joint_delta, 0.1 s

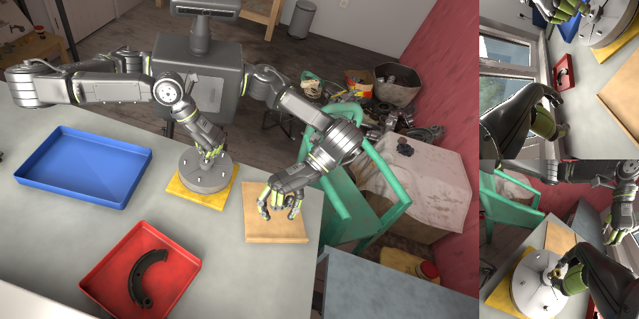R joints 111 28 -83 120 -82 61 -153, 331 46 129, -1 1 -100, 34 94 0, 6, tips 15 32 124, 16 61 125, 6 45 63, -10 42 56, -22 42 51. L joints 83 51 -48 93 98 -80 -59, 540 214 173, 54 -1 -84, 2 100 0, 42, tips 15 -18 125, 24 -75 125, 7 -76 125, -10 -40 66, -22 -39 60. Torso joints 229. Base. Camera 853 12 733, -64 16 -76, 4 99 16

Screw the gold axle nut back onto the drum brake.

R500501500500500500500494t501513496i502488496m500500500r500501499l501500500 Lt500500500i500500500m500499500r500500500l500500500 B500500500
